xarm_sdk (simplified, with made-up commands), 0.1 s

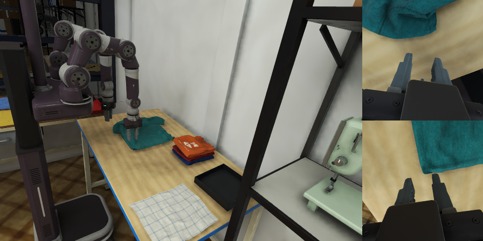R 337 -171 87, 0 0 -100, 100 0 0, 33. L 287 109 99, 1 0 -100, -64 -77 -1, 36. Base. Camera -96 -1179 711, 55 72 -41, 82 -56 11
right.set_servo_cartesian([336.8, -170.8, 86.7, -179.8, -0.3, 89.7])
right.set_gripper_position(296)
left.set_servo_cartesian([287.0, 109.5, 98.9, -179.7, -0.7, -39.9])
left.set_gripper_position(323)
base.move(0.0, 0.0, 0.0)

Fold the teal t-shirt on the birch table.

right.set_servo_cartesian([337.7, -168.9, 86.9, -179.8, -0.2, 89.7])
left.set_servo_cartesian([287.7, 110.3, 98.4, -179.7, -0.7, -40.6])
base.move(0.0, 0.2, 0.0)
